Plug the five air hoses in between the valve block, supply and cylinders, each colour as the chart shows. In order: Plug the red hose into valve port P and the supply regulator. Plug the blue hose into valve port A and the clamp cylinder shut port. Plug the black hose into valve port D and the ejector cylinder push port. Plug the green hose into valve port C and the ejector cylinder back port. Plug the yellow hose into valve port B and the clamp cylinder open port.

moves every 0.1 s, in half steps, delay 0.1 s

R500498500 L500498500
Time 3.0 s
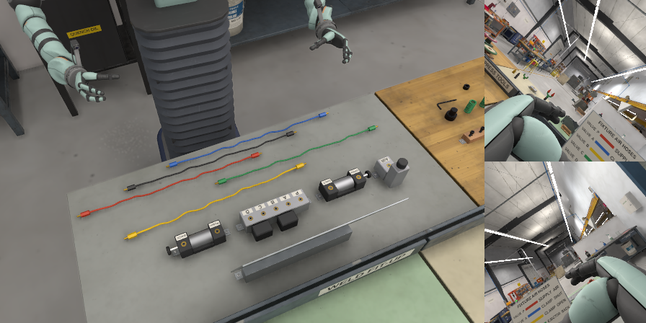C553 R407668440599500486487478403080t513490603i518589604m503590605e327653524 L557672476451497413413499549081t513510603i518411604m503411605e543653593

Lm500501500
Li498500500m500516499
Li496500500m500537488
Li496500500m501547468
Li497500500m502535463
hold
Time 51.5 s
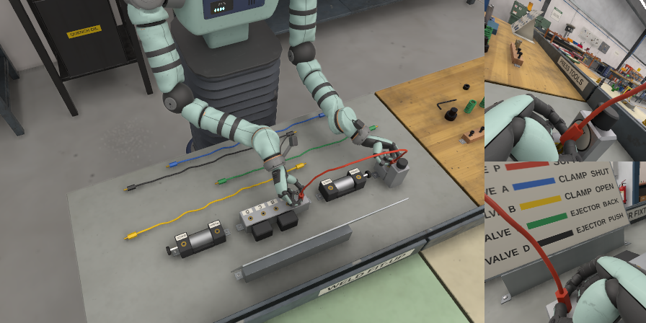C553 R536731390578555470462503408002t514528590i516548592m505538553e446696458 L605730417522530407404489473002t516471590i516452591m505462553e544703518

L495502506516500503500
L495504506519500502500
L496504509519500502500
L496504509519500502500
L495504506519500502500e504498495
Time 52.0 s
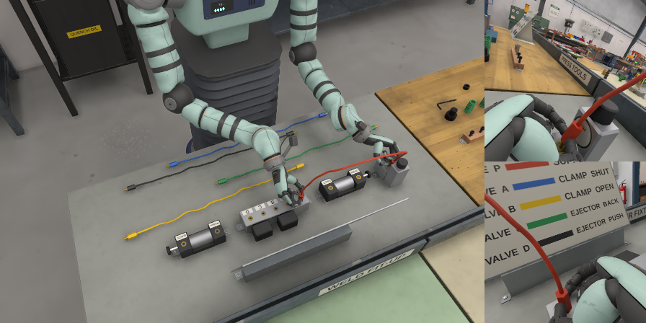C553 R536731390578555470462503408002t515528590i516548592m505538553e446696458 L604731418521545413404492472001t517471590i516452592m505462553e545703517

L496504505514498502500e509498495
L497504505508498502500
hold
hold
L494504508498500499500t499488494i503515488
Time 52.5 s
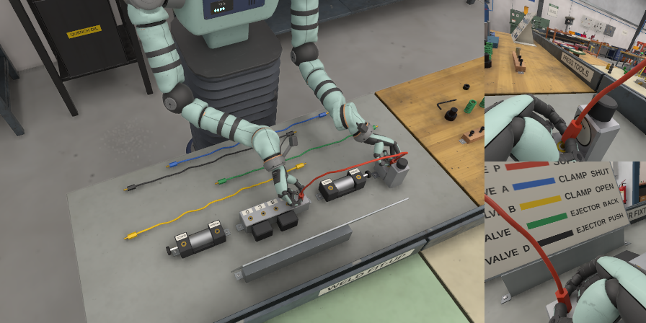C553 R536731390578555470462503408002t515528590i516548592m505538553e446696458 L604731418521552418405493471001t517471590i516452592m505462553e546702516

L494504508495500497500
L496506509493500497500
L494506508493500497500
L495504506495500497500
L495506506
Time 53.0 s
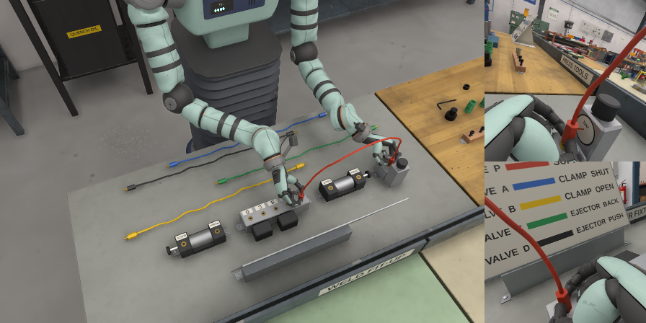C553 R536731390578555470462503408002t514528590i516548592m505538553e446696458 L604732418522547415404494472001t517471590i515452591m505462553e546703517

hold
L495508506
Lt498488494
Lt500487492i503513491
hold
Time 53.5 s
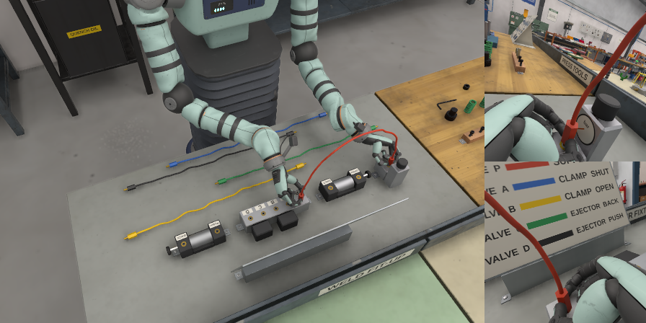C553 R536731390578555470462503408002t515528590i516548592m505538553e446696458 L604732418523547415404495472001t517471590i515452591m505462553e546703518

hold
hold
L497506505506498501500
Rt499513495i504482485 L496506503515498501500
L496506503515500501500
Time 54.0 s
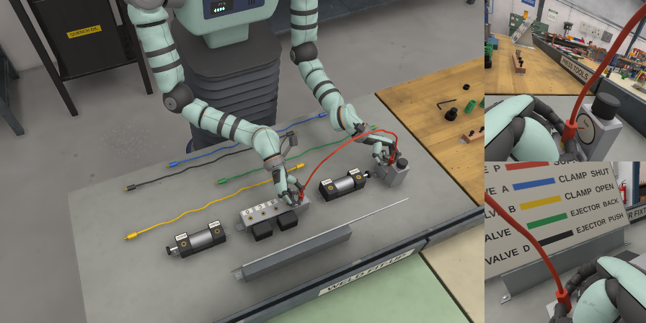C553 R536731390578555470462503408002t515528590i516548592m505538553e446696458 L604732419523550417404496471001t517471590i515452591m505462553e546703517

L496504503513500502500
L496502503509500500500
L496502503504500500500
hold
hold
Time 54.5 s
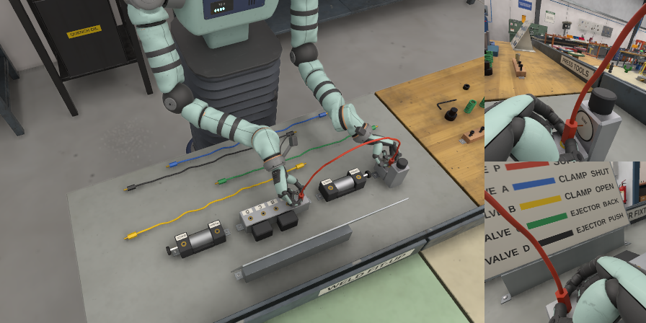C553 R536731390578555470462503407002t515528590i516548592m505538553e446696458 L604733418523558422404499471001t517471589i515452591m505462553e546702515

hold
hold
hold
hold
hold
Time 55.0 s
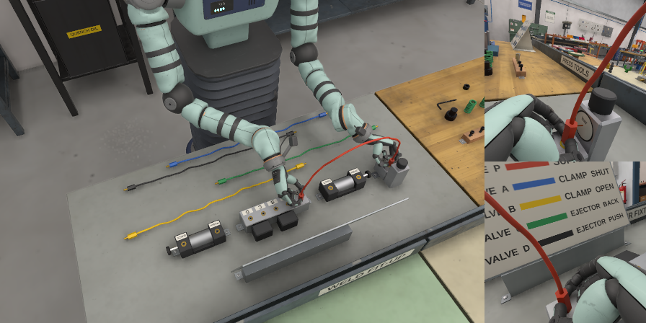C553 R536731390578555470462503407002t515528590i516548592m505538553e446696458 L604733418523558421404499471001t517471590i515452591m505462553e546702515

hold
R497498501 L497500501t499491496i502509495
L498498499501500498500t500498499i501502499
Lt500501500i500499500
Lt500501500i499499500
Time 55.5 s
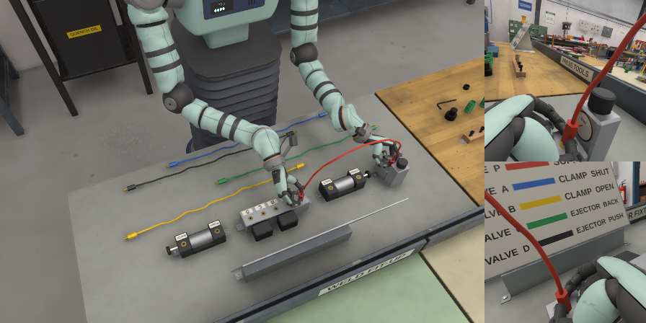C553 R536731390578555470462503407002t514528591i516548592m505538553e446696458 L604733418523558422404500471003t517472590i516451591m505462553e546702515

Lt500502500i499499500
L499494502t500503500i499498499
L499480502
L497464501
L496464503t499500500i500498500m500501504e505500504
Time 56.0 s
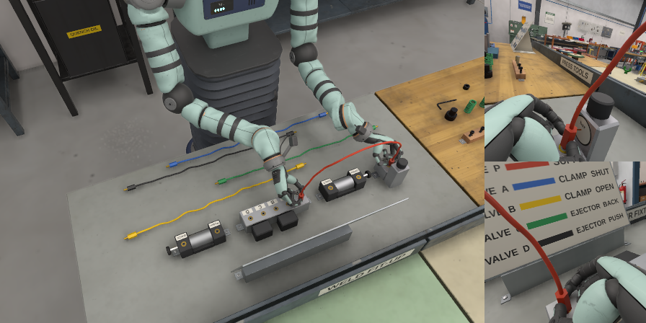C553 R536731390578555470462503407002t514528591i516548592m505538553e446696458 L604730418523558422404500471007t517475590i515448591m505462553e545702515

L496472503t498499501i500498501m500502506e513500506
L497484501m500501506
Lm500500505
Lt499500500m500499504
L499496502
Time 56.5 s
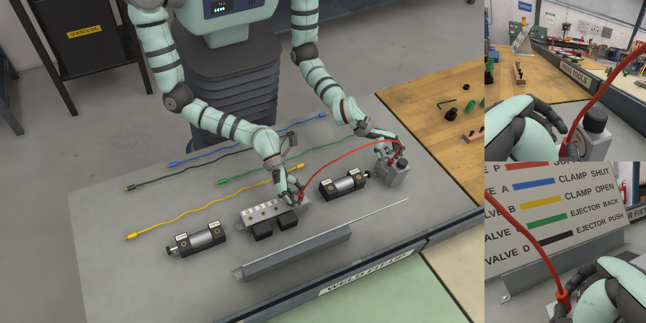C553 R536731390578555470462503408002t514528591i516548592m505538553e446696458 L604726418523558422404500471007t515474591i515446591m505464560e546702516

hold
Lt500496500i500505500m500500501
hold
hold
Lt500498500
Lt500501499i500502499
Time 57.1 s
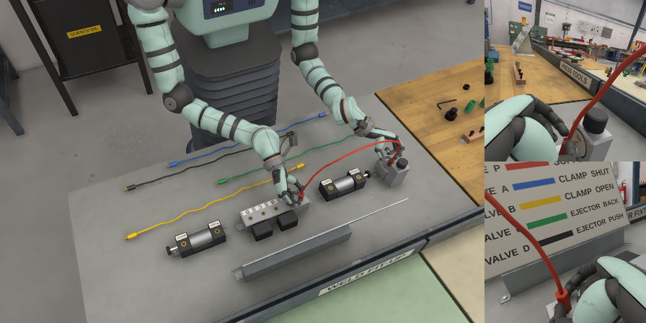C553 R536731390578555470462503408002t514528591i516548592m505538553e446696458 L604725418523558422404500471001t515471591i515451592m505464562e546702516

Lt500496497i501506497m500500498
Lt500501500i500501500m500500501
Lt500496499i500504499m500500499
Lt500501502i500498502m500500501
Lt500500501
L499500502
L499506502
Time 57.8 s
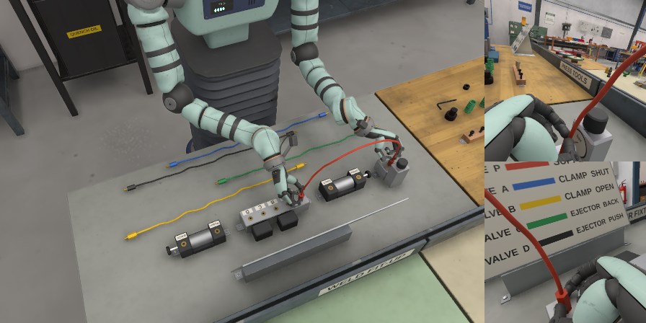C553 R536731390578555470462503408002t514528591i516548592m505538553e446696458 L604726418523558422404500471000t515469590i516453592m505464562e546702516

L499510502i499499500
L499514502500500500500
Rt500514494 L499518502t499500501
L499522502
L499518502t498500501i499498502
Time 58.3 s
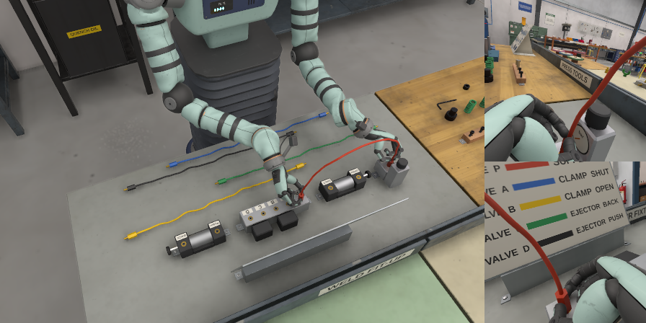C553 R536731390578555470462503408002t514528591i516548592m505538553e446696458 L604727419524557421404500471000t516469590i516453590m505464562e546702516

Lt499500500i500499501
Lt499498499i500502500m500500498
Lt499495498i500505499m500500497
L500516500t499492497i501507498
R500498500 Li501508498m500500497
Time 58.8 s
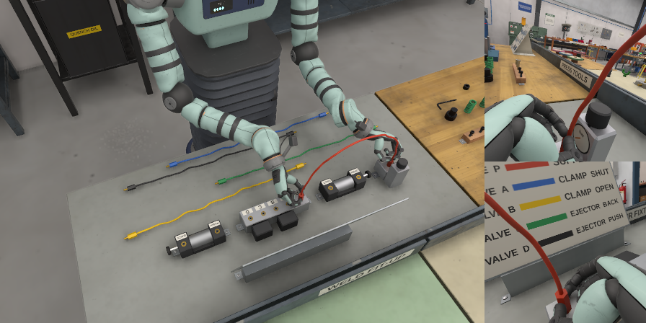C553 R536731390578555470462503407002t514528591i516548592m505538553e446696458 L604728419524557421404500472000t517468589i516453589m505463560e547702516

Lt499492497i501507498
Lm500500497
hold
hold
Lm500500498
hold
